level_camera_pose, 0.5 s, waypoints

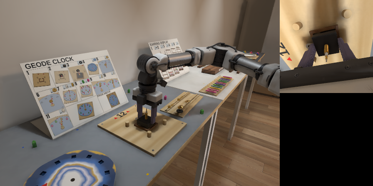R 32 379 649, 0 100 1, 78 0 -62, 55. Base. Camera 426, 1 38 92, 100 -1 0
R508595412500600501578500438055 B500500500

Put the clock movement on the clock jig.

R508598412500600501579500438040
